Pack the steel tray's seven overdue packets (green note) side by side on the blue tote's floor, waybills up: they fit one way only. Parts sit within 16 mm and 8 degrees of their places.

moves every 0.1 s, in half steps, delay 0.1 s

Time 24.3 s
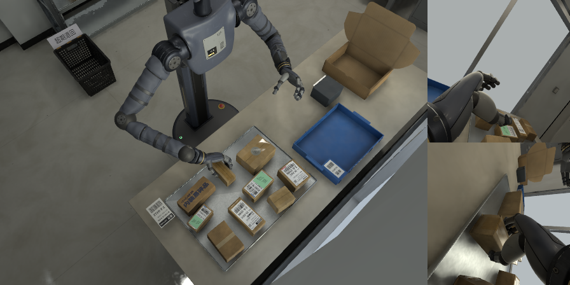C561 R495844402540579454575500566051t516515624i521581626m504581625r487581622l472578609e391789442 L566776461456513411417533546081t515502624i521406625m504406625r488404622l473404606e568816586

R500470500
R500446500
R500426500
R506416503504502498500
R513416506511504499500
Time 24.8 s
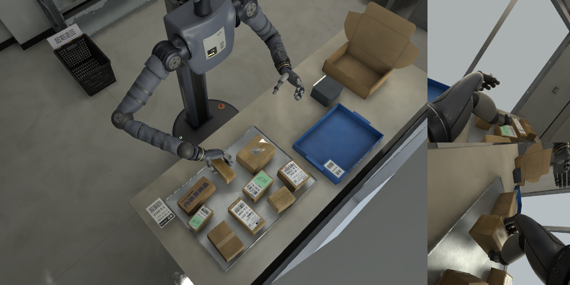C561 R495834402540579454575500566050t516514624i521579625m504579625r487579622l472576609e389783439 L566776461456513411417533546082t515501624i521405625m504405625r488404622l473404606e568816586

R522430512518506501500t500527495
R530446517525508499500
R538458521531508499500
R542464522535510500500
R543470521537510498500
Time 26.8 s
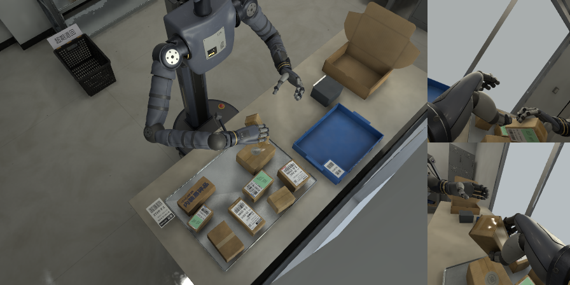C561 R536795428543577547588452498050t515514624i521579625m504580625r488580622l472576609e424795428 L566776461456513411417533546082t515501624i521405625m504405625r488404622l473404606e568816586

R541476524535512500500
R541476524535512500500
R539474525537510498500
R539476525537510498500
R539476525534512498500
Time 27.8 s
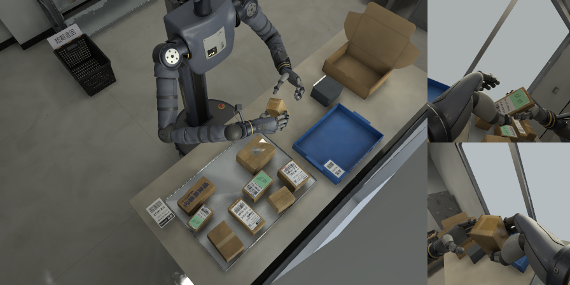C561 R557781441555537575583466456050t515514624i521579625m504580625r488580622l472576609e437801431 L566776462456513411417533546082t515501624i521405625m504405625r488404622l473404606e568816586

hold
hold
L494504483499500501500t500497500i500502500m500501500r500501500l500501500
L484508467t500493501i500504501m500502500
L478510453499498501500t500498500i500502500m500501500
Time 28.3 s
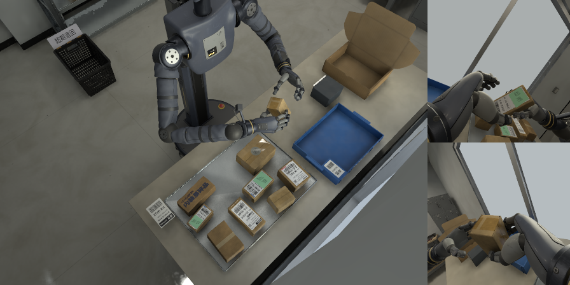C561 R557781442556535575583467454050t515514624i521579625m504580625r488580622l472576609e438802431 L566777460456512411417533545081t515501624i521405625m504405625r488405622l473404607e567817585

L475510450t500497500i500504500m500504500r500504500l500509502
L480510460t500491500i500510500m500512500r500512500l500519503
L488504475t500490500i500511500m500512500r500512500l500518502
L494502489t500490500i500511500m500512500r500512500l500513500
Lt500491500i500511500m500512500r500512500l500504500
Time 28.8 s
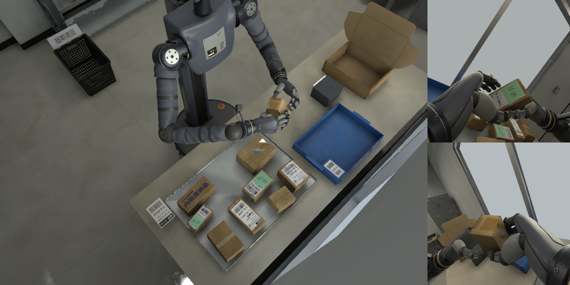C561 R557781441556535575583467454050t515514624i521579625m504580625r488580622l472576609e438802431 L561779449457512411417533545060t515490625i521416626m504416625r488415622l473422609e560822573

Lt500503500i500505500m500508500r500508500l500499500
Lt500492499i500503499m500500499r500501500l500497500
Lt501480497i500506499m500500499r500501499
Lt502472495i500510498m500503498r500502499
Lt502475495i500512498m500506498
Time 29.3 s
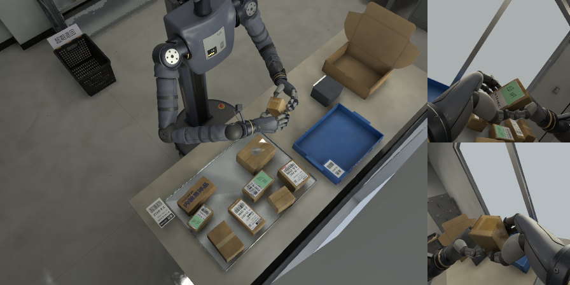C561 R557781441556535575583467454050t515514624i521579625m504579625r488579622l472576609e438802431 L561779449457512411417533544052t515487625i521421625m504420625r487421622l472423609e560823572

Rt502521497i500489499m500494499r500498500 Lt501474494i500517497m500510498l500504500
Rt500507500i500496500m500498500r500499500 Lt501474495l500505500
Rt500498500i500501500m500501500r500501500l500501500 Lt501475495l500502500
R500500500t500497500i500502500m500503500r500503500l500503500 Ll500502500
Rt500497500i500504500m500504500r500504500l500504500
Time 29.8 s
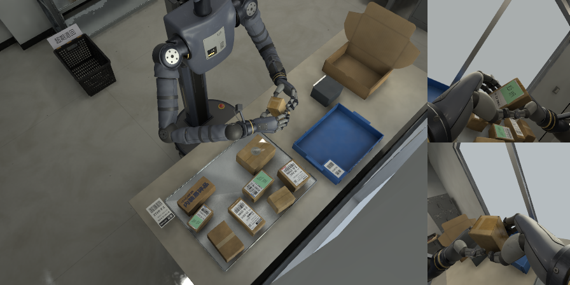C561 R557781441556535575583467454053t515512624i521580626m504580625r488580622l472577609e438802431 L561779449457512411417533545049t516485624i521422625m504421625r487421621l472425609e560823572

Rt500496500i500505500m500505500r500505500l500505500
Rt500489500i500511500m500511500r500511500l500515498
Rt500491500m500509500
hold
Rt500499500
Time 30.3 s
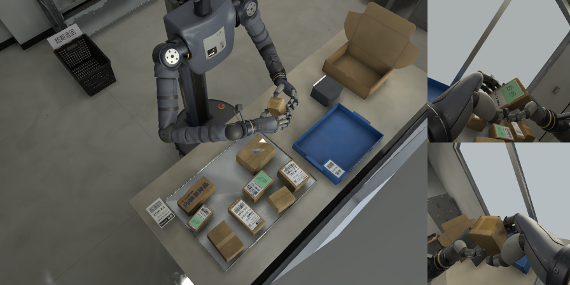C561 R557781441556535575583467454074t515502625i521591626m504591625r488592622l472592608e438802431 L561779449457512411417533545049t516485624i521422625m504422625r487421621l472425609e560823572

R497500497l500501500 L501498501
R489500485499500501500 L509500511
R479502470497502503500 L518504522501500499500
R467506456493504507500 L531510528510502495500
R455512451488504513500t500496500i500504500m500504500r500504500l500503499 L542518525518502492500
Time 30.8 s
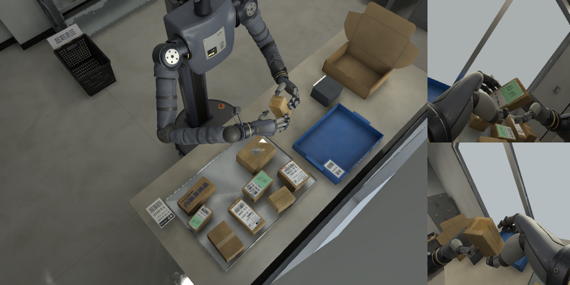C561 R553782435556538574583468454075t515502625i521592626m504592625r488592622l472594607e434800430 L564781453457515411417533546049t516485624i521422625m504422625r487421621l472425609e565820577

R447518451480506519500 L553528516525502488500e585438537
R443522456476508524500 L558536507530502484500
R442524460474510525500 L563538506535502483500
R442524463474510525500 L561538504535502483500
R440524464474508525500e446450488 L562538503535502483500t500474495i499516498l501501500
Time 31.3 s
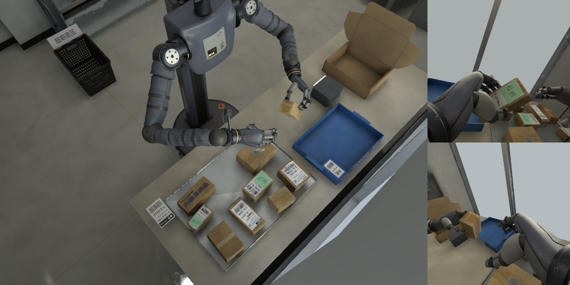C561 R539788424551561560585475453083t515498624i521595626m504596625r488596622l472597606e422792426 L579790456459542419422530555049t516485624i521422625m504422625r487421621l472425609e583805584

R442524463473508527500 L562538503535502483500
R443524462471510525500 L562538503535502483500
R443526464473510527500 L562538503535502483500
R443526464473510527500 L561536502535502483500
R445526463474508525500 L561536502535502483500
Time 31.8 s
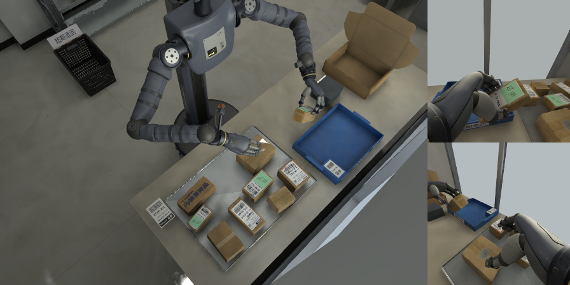C561 R523796413537585537586484451083t515497624i521595626m504596625r488596622l472597606e409780424 L596802457466571439427522565049t515486624i521422626m504422625r487422621l473425609e596787583

R445526463474508525500 L559532500535502483500
R445528463473510527500 L559528500535502483500
R443528464473510527500 L559526500535502483500
R443528464473510527500 L559530500535502483500
R443528464473508527500 L557540500533502482500
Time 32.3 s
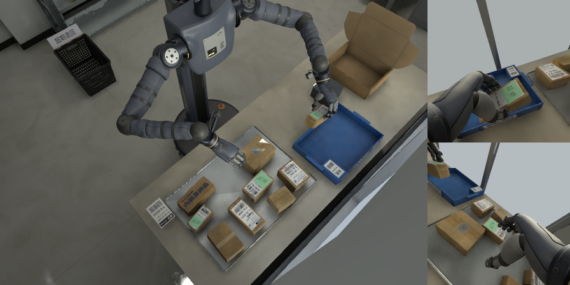C561 R507804402517598512584492446083t515497624i521595626m504596625r488596622l472597606e401772425 L613812458478591466432510572049t515486624i521422626m504422625r487422621l473425609e601780574

R446528464474508525500 L555548499532502483500
R446528464474510525500 L547546499526502486500
R445530463473510527500 L534538501519502491500
R445532463473510527500 L517522502511500494500
R445530466473510527500
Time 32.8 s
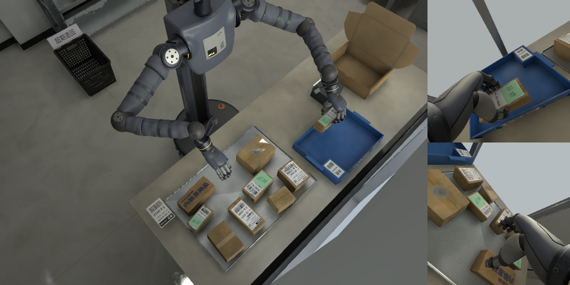C561 R491812390493599486580497440083t515497624i521595626m504596625r488596622l472597606e396768427 L626823459488599490434500575049t515486624i521422626m504422625r487422621l473425609e602779563

R443530464473510527500 L500498500t499473494i500515497r501503500l499501500
R445530463471508525500
R446532464474508525500
R449530467476508524500
R459524471480508519500
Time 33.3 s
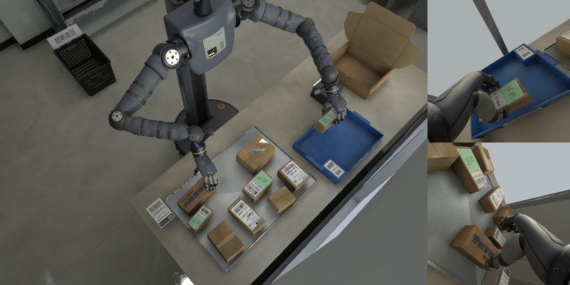C561 R475820380468588464575500434083t515497624i521595626m504596625r488596622l472597606e393768429 L626824459489599491433500575049t514486624i521422625m504422625r488421622l472426609e602779562

R468518479484506515500
R483510489
R494504497497500503500 Lt501474495r500504499
hold
hold
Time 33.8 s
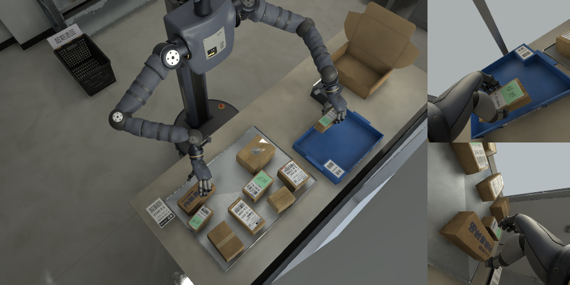C561 R469823375459581457573500431083t515497624i521595626m504596625r488596622l472597606e393769429 L626824459489599490433500575049t514486624i521422625m504422625r488421621l472426609e602779562

L499508501501500499500
L499518501504502498500t502473494
L497528500504502498500
L499536501504500498500
L499540501e497508497
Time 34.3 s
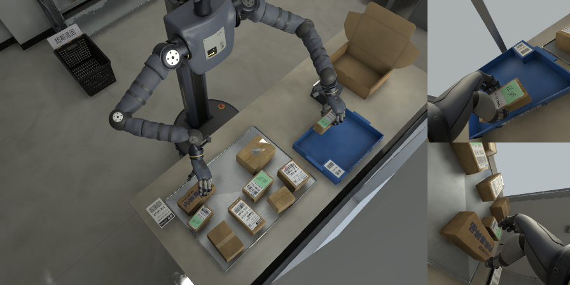C561 R469823375459581457573500431083t515497624i521595626m504596625r488596622l472597606e393769429 L625829460491599493434499575049t515486624i521422625m504422625r488422621l472426609e601781561

L499538501
L499532501
L497528503
L497518506
L495508506
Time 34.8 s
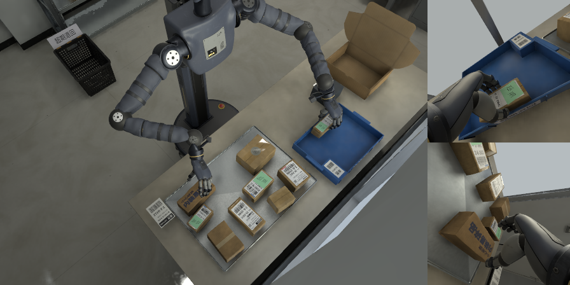C561 R469823375459581457573500431083t515497624i521595626m504596625r488596622l472597606e393769429 L625838460491599494434498575049t515486624i521422625m504422625r488422621l472426609e600783561

hold
L499500501t500480497i500511498m501506499r500502500
Lt500493500i500504500m500502500r500501500
Lt500501500i500499500m500499500r500499500l500499500
Lt500502500i500498500m500498500r500498500l500497500
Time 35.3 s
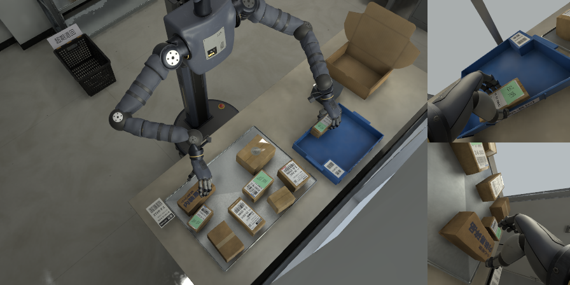C561 R469823375459581457573500431083t515497624i521595626m504596625r488596622l472597606e393769429 L625838461491599494434499575052t515488625i521421626m504421626r487421622l472426609e600783562

Lt500502500i500497500m500497500r500497500l500496500
Lt500503500i500496500m500496500r500496500l500495500
Lt500509500i500491500m500491500r500491500l500485499
Lt500507500i500493500m500493500
Lt500504500r500495500l500491499
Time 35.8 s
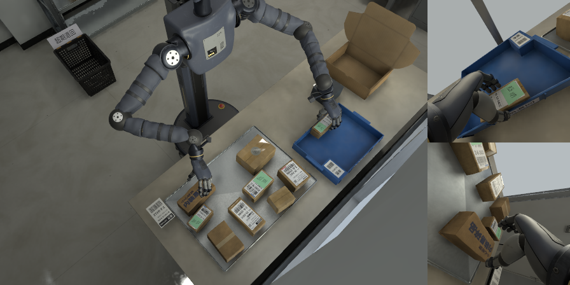C561 R469823376459581457573500431083t515497624i521595626m504596625r488596622l472597606e393769429 L625838461491599494434499575066t515494625i521413626m504413626r487413622l472414609e600783562

hold
L500498500t500499500
L500480500
L499458499500498500500
L497446497500492500500
L494448495499486501500t500505500i500495500m500495500r500495500l500496499
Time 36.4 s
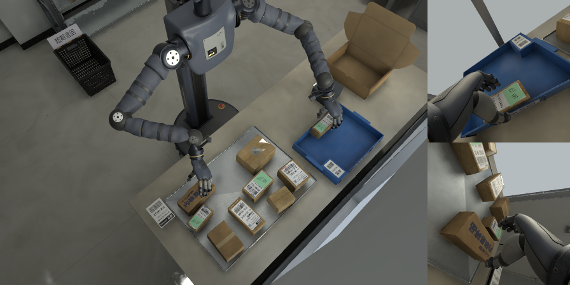C561 R469823376459581457573500431083t515497624i521595626m504596625r488596622l472597606e393769429 L625834461491599494433499575069t515495625i521411626m504411625r487411622l472409608e600782562

L492464488497478500500t500513500i500490501m500487500r500489500l500490496
L491480483499472499500r500489500
L488492481500466500500i500493499r500492500
L486496479499464501500
L486498479499464501500e490504461
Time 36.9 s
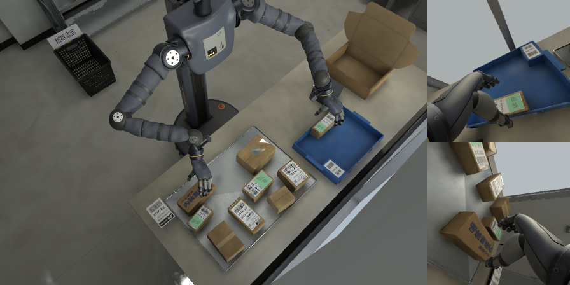C561 R469823376459581457573500431083t515497624i521595626m504596625r488596622l472597606e393769429 L622825457493599490418500558093t515508624i521401626m504399626r487399622l472399604e600781557

L488498481500464500500e490502458
L488498481499464499500
L488498481499466499500
L491498483500474500500
L494498489500480500500
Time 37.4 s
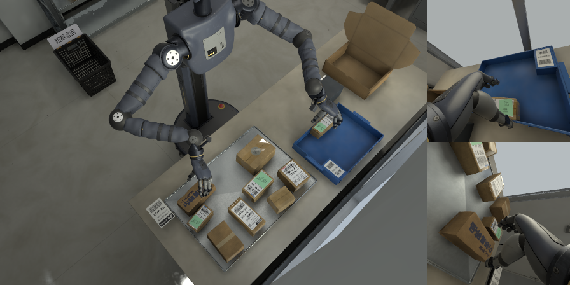C561 R469823376459581457573500431083t515497624i521595626m504596625r488596622l472597606e393769429 L619825451497599486403500525093t515508624i521403627m504398626r487398622l472399604e596783544

L496500496
L499500499500496500500
hold
L500500500
B500500499
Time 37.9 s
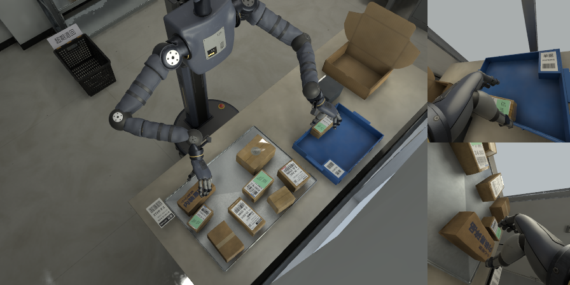C561 R469823376459581457573500431083t515497624i521595626m504596625r488596622l472597606e393769429 L618825450498599486402500518093t515508624i521403627m504398626r487398622l472399604e595784542

B500500493
B500500481
L499500499 B500500467
R497500500500502500500 B500500454
R496500499 L495498496 B500500444
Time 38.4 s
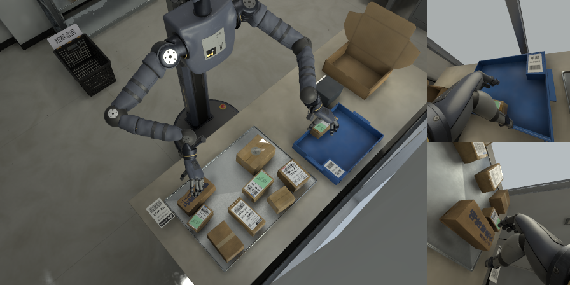C561 R458823376456581460568500426083t515497624i521595626m504596625r488596622l472597606e387769434 L612825440496599486403500525093t515508624i521403627m504398626r487398622l472399604e595784536

R497500500 B500500436
R497500501 L497498501500502500500 B500500430
L499500502 B500500426
L500500500 B500500425
B500500426
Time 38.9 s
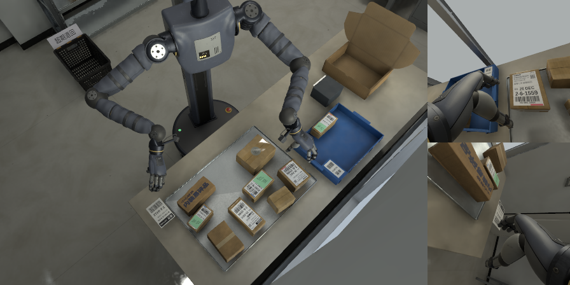C561 R415823385447581473546500411083t515497624i521595626m504596625r488596622l472597606e363769457 L580825408493599488413500549093t515508624i521403627m504398626r487398622l472399604e589784506

B500500430
B500500436
B500500444
B500500454
L502500502 B500500466
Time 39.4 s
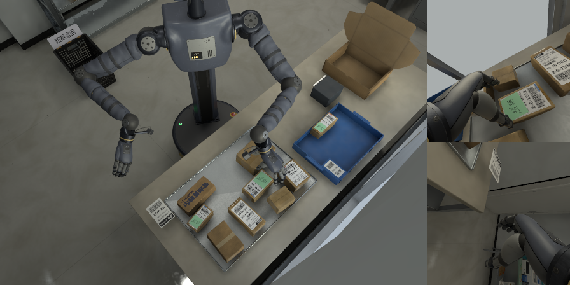C561 R376823405442581487522500402083t515497624i521595626m504596625r488596622l472597606e343769492 L541825384490599490429500570093t515508624i521403627m504398626r487398622l472399604e573784474

R504498499 L504500503 B500500480
L506500501500498500500
R504498498 L506500501
hold
hold
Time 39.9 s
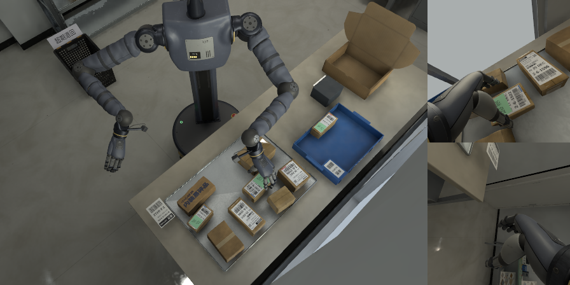C561 R372823408442581489518500402083t515497624i521595626m504596625r488596622l472597606e341770496 L536825382490599490431500572093t515508624i521403627m504398626r487398622l472399604e571784470

hold
L500502500
L500518500
L500536498
L498550496
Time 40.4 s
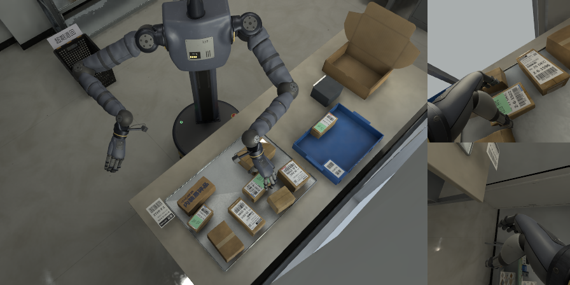C561 R372823408442581489518500402083t515497624i521595626m504596625r488596622l472597606e341770496 L537827382490599490431500572093t515508624i521403627m504398626r487398622l472399604e571784471

L498554496t500495500i500497499m500504500r500503500l500503502
L498544498t500488500i500505499m500511500r500511500l500509504
L500528500t500488500m500511500r500511500l500509504
L500514500t500489500i500505499m500512500r500511500l500508503
Lt500501500i500507499m500512500r500511500l500509502
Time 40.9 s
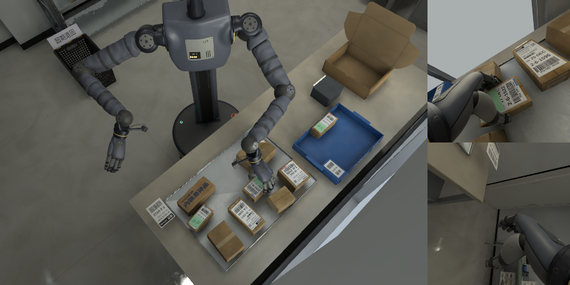C561 R372823408442581489518500402083t515497624i521595626m504596625r488596622l472597606e341770496 L536838381490599490431500572074t515498624i521408626m504409626r487409622l472408608e568789472

L500502500i500509499m500499500r500499500
Li500510499l500505500
Lt500491501i500498500m500501499r500500499l500499500
L500498502t500479500i500501500m500507499r500501500l500499500
L500484500t501470499i500507501m500510499r500503500
